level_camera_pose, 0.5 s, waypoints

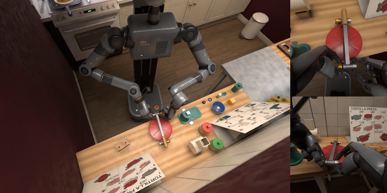R 91 1012 367, 60 79 -9, 0 -11 -99, 4, tips 16 33 123, 25 62 125, 6 44 69, -13 41 61. L 150 1011 380, -65 69 33, -41 -67 61, 3, tips 16 -34 123, 25 -62 124, 6 -44 67, -13 -41 58. Base. Camera 1070, 3 89 45, 100 -4 0
R523753342560579491500489401004t500500500i500500500m500500500r500500500 L538753345435569533459433561003t500500500i500500500m500500500r500500500 B500500500

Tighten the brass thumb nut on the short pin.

R523754341545576548496555417000t503514495i499486495m500500497r500501496 L538753346449583477453495588000t503486495i499515494m500499497r500499498
